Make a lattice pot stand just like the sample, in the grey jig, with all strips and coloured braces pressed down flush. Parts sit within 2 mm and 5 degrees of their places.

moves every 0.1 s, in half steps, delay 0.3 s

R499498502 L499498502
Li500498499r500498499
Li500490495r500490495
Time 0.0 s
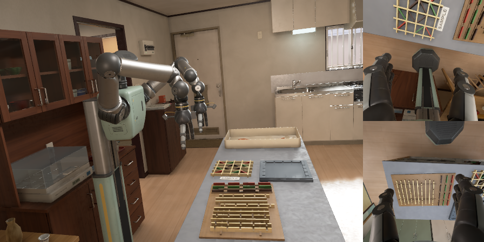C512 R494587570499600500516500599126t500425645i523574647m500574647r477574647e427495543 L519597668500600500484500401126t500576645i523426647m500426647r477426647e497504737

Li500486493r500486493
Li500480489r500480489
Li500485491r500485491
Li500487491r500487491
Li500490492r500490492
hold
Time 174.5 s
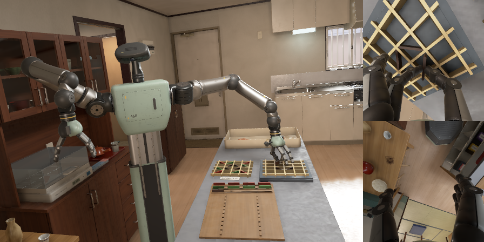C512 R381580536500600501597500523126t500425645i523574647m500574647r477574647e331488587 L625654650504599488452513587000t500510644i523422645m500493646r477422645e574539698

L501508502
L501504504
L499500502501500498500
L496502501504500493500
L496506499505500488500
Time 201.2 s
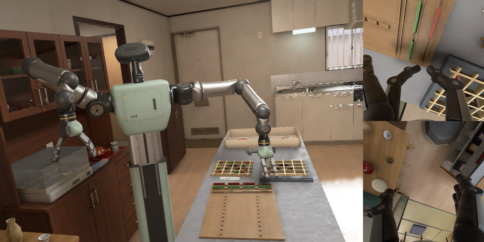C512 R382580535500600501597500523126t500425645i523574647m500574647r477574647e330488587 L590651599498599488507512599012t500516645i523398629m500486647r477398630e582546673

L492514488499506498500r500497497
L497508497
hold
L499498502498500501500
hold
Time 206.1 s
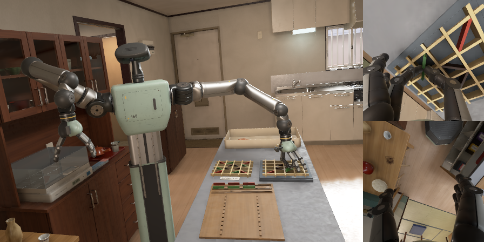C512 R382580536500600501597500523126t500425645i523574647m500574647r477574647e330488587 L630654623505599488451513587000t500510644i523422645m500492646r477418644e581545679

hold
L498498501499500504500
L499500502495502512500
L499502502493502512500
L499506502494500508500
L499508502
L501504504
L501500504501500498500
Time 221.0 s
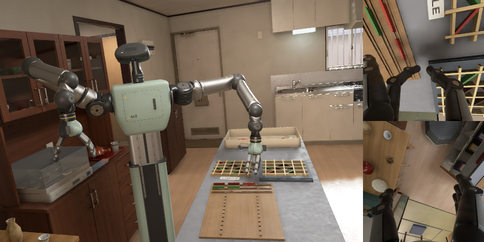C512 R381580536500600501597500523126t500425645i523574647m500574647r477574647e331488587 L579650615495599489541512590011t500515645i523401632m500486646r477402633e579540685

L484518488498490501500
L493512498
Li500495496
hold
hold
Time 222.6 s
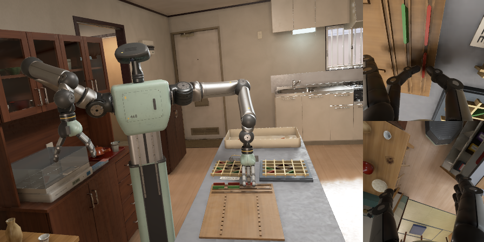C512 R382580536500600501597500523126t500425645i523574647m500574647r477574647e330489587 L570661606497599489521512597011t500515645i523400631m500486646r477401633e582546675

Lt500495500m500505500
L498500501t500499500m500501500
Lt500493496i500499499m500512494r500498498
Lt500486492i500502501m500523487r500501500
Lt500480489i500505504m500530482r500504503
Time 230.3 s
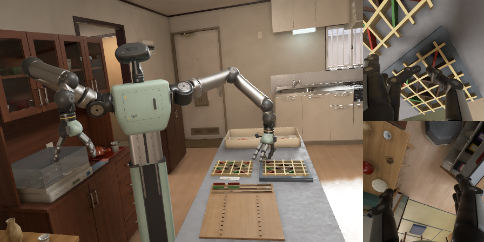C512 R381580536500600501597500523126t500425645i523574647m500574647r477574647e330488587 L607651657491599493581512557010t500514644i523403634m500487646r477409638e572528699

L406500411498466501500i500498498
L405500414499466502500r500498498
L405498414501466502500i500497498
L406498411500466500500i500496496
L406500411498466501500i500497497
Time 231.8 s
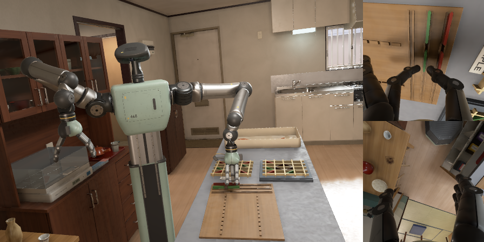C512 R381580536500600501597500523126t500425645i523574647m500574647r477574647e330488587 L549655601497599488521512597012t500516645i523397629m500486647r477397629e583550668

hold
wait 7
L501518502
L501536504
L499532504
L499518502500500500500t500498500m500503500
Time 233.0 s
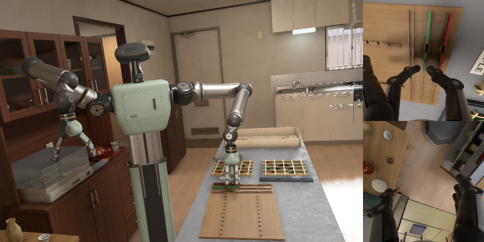C512 R381580536500600501597500523126t500425645i523574647m500574647r477574647e330488587 L549655601497599488521513597012t500516645i523397629m500486647r477397629e583550667

L501508502t500495500m500506500
L498502501500500500500
Lt500495500m500506499
Lt500495500m500506499
Lt500496498i500501501m500508496r500501501
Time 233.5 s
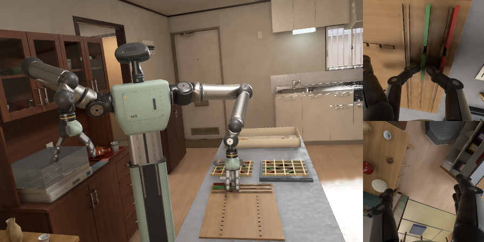C512 R381580536500600501597500523126t500425645i523574647m500574647r477574647e330488587 L549662601497599488521512597007t500513645i523397629m500489647r477397629e583552666

Lt500489494i500505504m500519490r500505504
Lt500482490i500506505m500529482r500506505
L501486502t500481489i500506505m500530481r500506505
L501472504t500481490i500506505m500530482r500506505
L509458510500498500500i500506505r500506505
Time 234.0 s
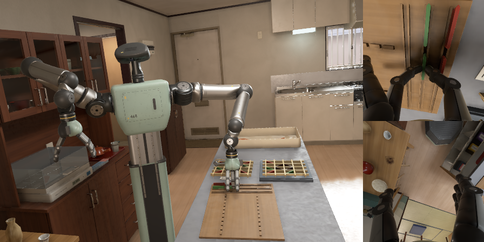C512 R381580536500600501597500523126t500425645i523574647m500574647r477574647e330488587 L549662601496599488521512597001t500511645i523400631m500492646r477400631e583552665

L523450522500494500500i500507505r500507505
L548460542500486500500i500507504r500507504
Re503500497 L573478561500480500500i500507504r500506504e486460577
L589492573500476500500i500507504r500507504
L592496575500474500500i500507504r500507504
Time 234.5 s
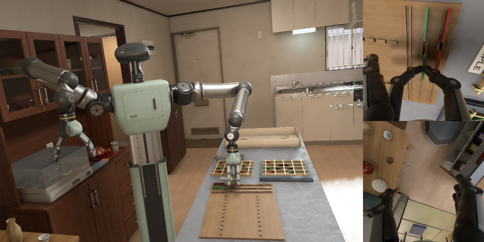C512 R381580536500600501597500523126t500425645i523574647m500574647r477574647e330488587 L553652604497599488518513598000t500510644i523409638m500492646r477409638e582545675

L597498579500474500500i500507504r500504502
L596498575500476500500r500503501
L593498574500476500500r500503501
L592498575500474500500e480484537
L595498578502474499500r500503501e483490532
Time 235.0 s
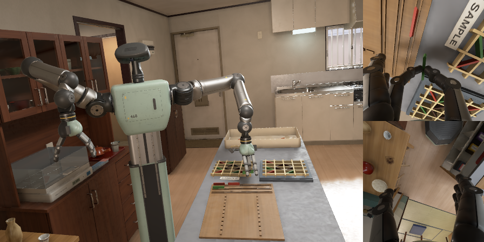C512 R381580536500600501597500523126t500425645i523574647m500574647r477574647e330488587 L578651624499599488495512599000t500510644i523419644m500493646r477418643e575535694

L592498575499476498500
L590498575499474498500
L592496575501474498500
L583498567502478499500
L572498558500482500500
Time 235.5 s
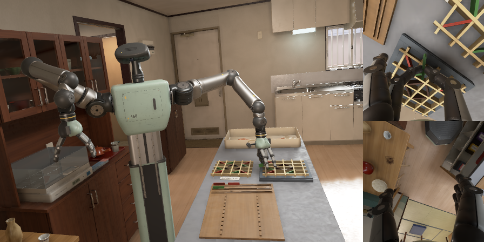C512 R382580536500600501597500523126t500425645i523574647m500574647r477574647e330488587 L604651644502599488471512595000t500510644i523421645m500492646r477422645e571531702

L559502549499484498500
L543506539499488498500
L526510523499492498500
L512512513
L501508504502498499500
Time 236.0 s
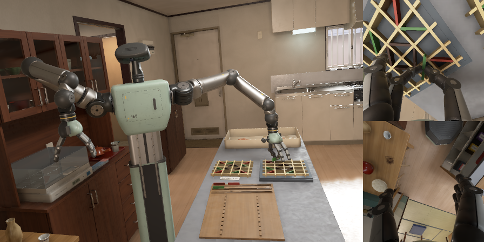C512 R382580536500600501597500523126t500425645i523574647m500574647r477574647e331488587 L625652660504599489454512588000t500510644i523421645m500492646r477422645e572532700

hold
L498498501
hold
hold
hold
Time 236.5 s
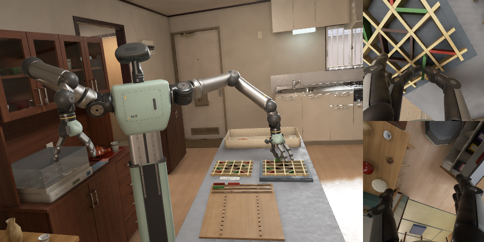C512 R382580536500600501597500523126t500425645i523574647m500574647r477574647e331488587 L628654662505599490451511587000t500510644i523421645m500492646r477422645e573533698

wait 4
L496498501
hold
hold
hold
L499498502497500505500
L499500504491502513500
L500504506491502513500
L499508504496500507500
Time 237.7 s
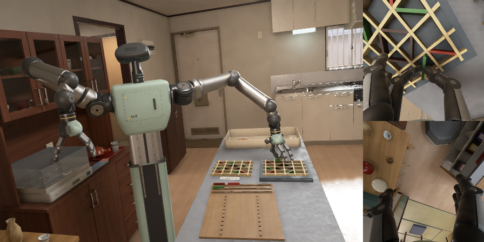C512 R382580536500600501597500523126t500425645i523574647m500574647r477574647e331488587 L628654662504599489451511587000t500510644i523421645m500492646r477422645e573534698

L499508502499500502500
L501502502
L501500504499500498500
L499502502502500493500
L496506499505500490500
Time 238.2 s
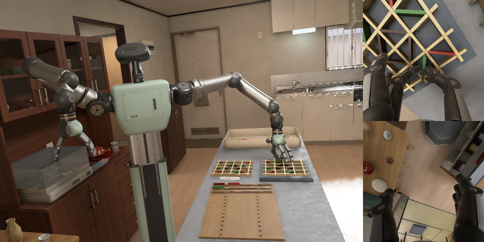C512 R382580536500600501597500523126t500425645i523574647m500574647r477574647e330488587 L628656663496599485451511587000t500510644i523421645m500492646r477422645e575536696

L494508500505500490500
L494508500504500493500
L496508499503500495500
L498508501
L498510501
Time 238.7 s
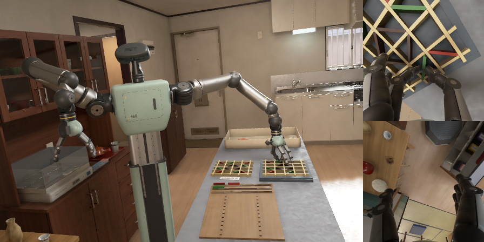C512 R382580536500600501597500523126t500425645i523574647m500574647r477574647e330488587 L628658663503599488452512587000t500510644i523421645m500492646r477422645e574535696

L496508501
L497504503
hold
L498500501
hold
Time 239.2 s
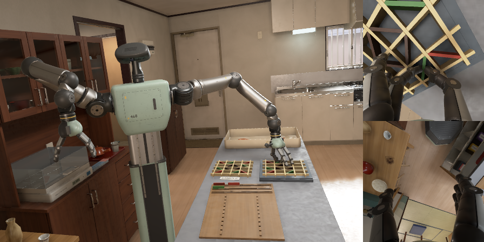C512 R382580536500600501597500523126t500425645i523574647m500574647r477574647e331488587 L628661663505599489452512587000t500510644i523420645m500492646r477421644e575536696

Lt500486493m500523487
Lt500495498m500508497
L498498501t500501500i500499500m500500501r500499500
Li500499500m500499500r500499500
Li500501500r500501500
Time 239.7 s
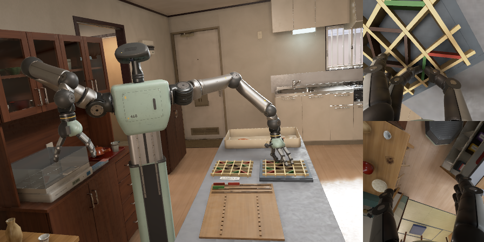C512 R382580536500600501597500523126t500425645i523574647m500574647r477574647e331488587 L628661662505599488452512587000t500510644i523420645m500492646r477421644e575536696

Lt500501500i500500499m500500499r500501500
Lt500503500m500498499
L497498503i500501500m500497499
Lt500503499i500501501
Lt500501499m500499500
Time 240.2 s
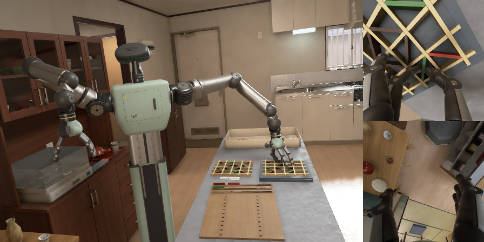C512 R382580536500600501597500523126t500425645i523574647m500574647r477574647e331488587 L628661662504599489452512587004t500512644i523420644m500490647r477421644e575536696

Lr500501501
hold
L498488501
L498474501r500502501e493494512
L488460495500502500500t500500501i500494497m500499500r500494497e488490522
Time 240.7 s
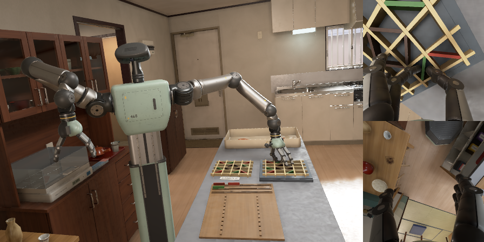C512 R381580536500600501597500523126t500425645i523574647m500574647r477574647e331488587 L628661662504599489452512587009t500514643i523420644m500488646r477420644e575536696

L472450483500506500500i500487492r500486492
L444460467500514500500t500501501i500483489m500498500r500484490
L417480446500522500500t500501501i500485489r500487491
L401494434500526500500i500489492r500489492
L396498431500528500500i500493495r500491494
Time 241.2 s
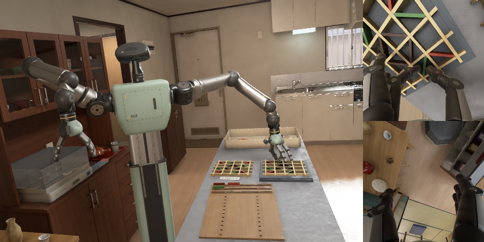C512 R382580536500600501597500523126t500425645i523574647m500574647r477574647e330488587 L624652660504599489455512589009t500514644i523412640m500487646r477413640e571532702

L396500431500528500500
L395500429500528500500i500499499e509510487
L393498430501528502500i500499499r500499499e513518481
L393498430499528502500i500498498
L393498430498526501500
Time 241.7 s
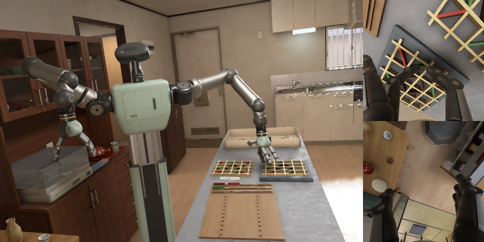C512 R382580536500600501597500523126t500425645i523574647m500574647r477574647e331488587 L596651641502599488479512597012t500515645i523399631m500486646r477398630e571531701

L393500428500528500500
L401500434500526500500i500497497
L409500442500524500500
L425504452500520500500
L440510462498516501500
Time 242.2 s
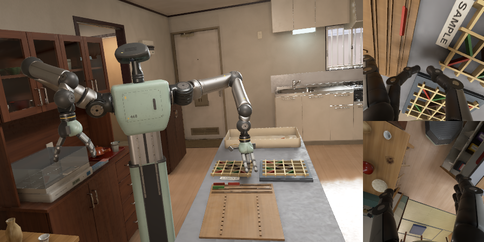C512 R381580536500600501597500523126t500425645i523574647m500574647r477574647e331489587 L567651622499599488505512599012t500515645i523400631m500486646r477398629e578537690

L461514476498510501500
L480516489
L491512497501502502500
hold
hold
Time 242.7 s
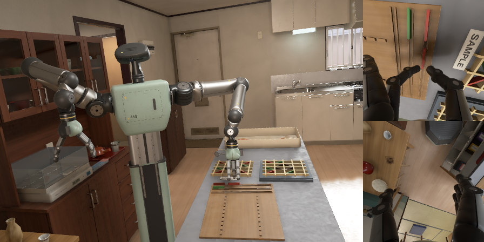C512 R381580536500600501597500523126t500425645i523574647m500574647r477574647e330489587 L551653611497599488520512597012t500515645i523400631m500486646r477398629e581545677

hold
hold
hold
L501500502
hold
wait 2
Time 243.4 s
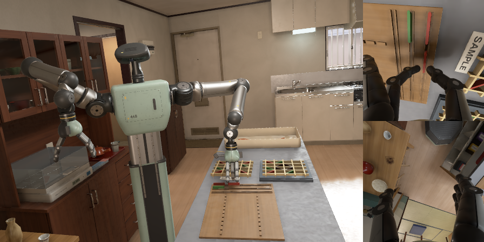C512 R381580536500600501597500523126t500425645i523574647m500574647r477574647e330489587 L551654611496599488520512597012t500515645i523400631m500486646r477398629e582545677

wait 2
L500518500499500498500
L500538500
L499532502
L499516502t500498500i500498498m500501500
L501508502t500495500m500504500
L499502502
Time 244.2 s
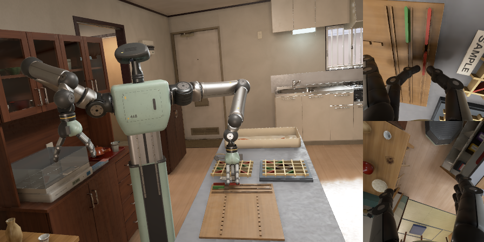C512 R381580536500600501597500523126t500425645i523574647m500574647r477574647e330489587 L551660611497599488520512597012t500515645i523400631m500486646r477398629e582547674

Lt500495500m500504500
Lt500495500m500504500
Lt500497500m500501500
Lt500493497i500498498m500511495r500502502
Lt500486492i500501501m500522488r500506505
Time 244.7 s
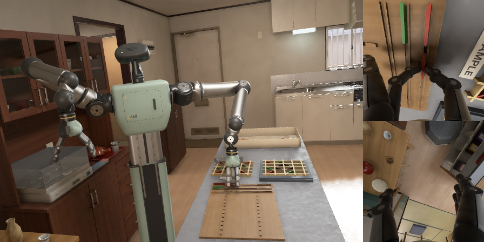C512 R381580536500600501597500523126t500425645i523574647m500574647r477574647e330489587 L551662611497599488520512597004t500511645i523400632m500489646r477398629e582548674

L498486501t500481489i500504504m500530482
L501470502i500506505r500506505
L516456510500498500500t500482490i500507505m500529483r500506505
L537450520500492500500i500506505r500507505
L569462534500486500500r500507505
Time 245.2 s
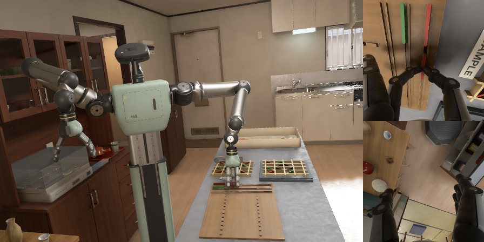C512 R381580536500600501597500523126t500425645i523574647m500574647r477574647e330489587 L551660610497599488520512597000t500508644i523403634m500491646r477402633e582546675

L598482548500480500500i500504503r500506504e480470565
L612494554500476500500i500502501r500506504
L617498554500476500500
L618500558500476500500
L614498553500476500500
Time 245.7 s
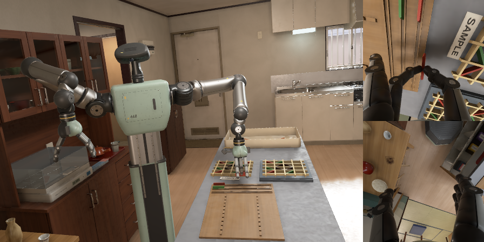C512 R381580536500600501597500523126t500425645i523574647m500574647r477574647e330488587 L569651619499599488508512599000t500508644i523412641m500491646r477411640e577537691

L613496556500476500500
L615496555499476498500
L617498556499474498500e503508495
L617498554499474498500e507514488
L615496555499476498500e511518480
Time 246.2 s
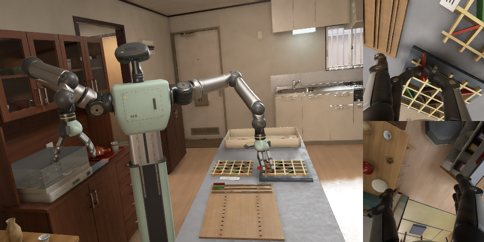C512 R381580536500600501597500523126t500425645i523574647m500574647r477574647e330488587 L602651633500599488485512598000t500508644i523415643m500491646r477415642e575533696

L610496552499478498500
L607496551499478498500
L596498546502480499500
L578500537501482498500
L559504528501486498500
